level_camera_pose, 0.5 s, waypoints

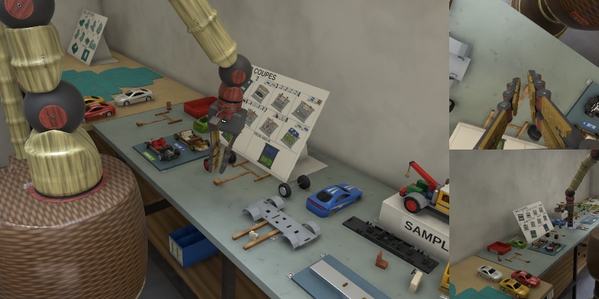R -14 548 975, -15 99 6, -92 -16 36, 13. Base. Camera 647, 0 46 89, 100 -1 0
R497637494485599506408484536013 B500500500

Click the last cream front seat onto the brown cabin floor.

R506637470492599513451484586012
